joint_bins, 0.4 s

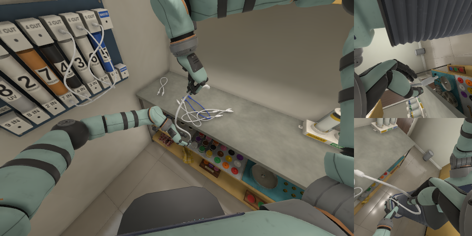R joints 128 47 -101 98 -85 120 -13, 379 -95 1266, 25 14 -96, -75 -60 -28, 0, tips 11 38 105, 14 44 106, 5 38 53. L joints 68 25 -83 75 -56 63 10, 376 -103 973, 12 -76 -64, 98 20 -6, 25, tips 13 -20 105, 17 -58 106, 3 -59 105. Torso joints 364. Base. Head -8 48. Camera 85 -11 1491, 64 -9 -76, -14 -99 0

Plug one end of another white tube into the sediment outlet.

128 128 128 128 128 128 128 0 128 128 128 128 128 128 128 128 128 128 117 126 113 127 130 124 80 128 128 128 128 128 128 128 128 128 128 128 128 128 128 128
